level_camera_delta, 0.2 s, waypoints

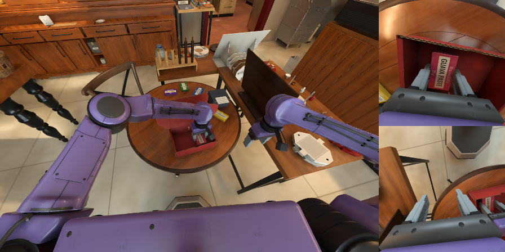R 281 487 257, 0 100 0, -97 0 -23, 66. L 56 614 356, 0 100 -1, -95 0 -30, 54. Base. Head -4 55. Camera 659, 0 82 57, 100 0 0

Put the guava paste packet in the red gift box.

R500500500 L500526499501501500498 B500500500 E500500
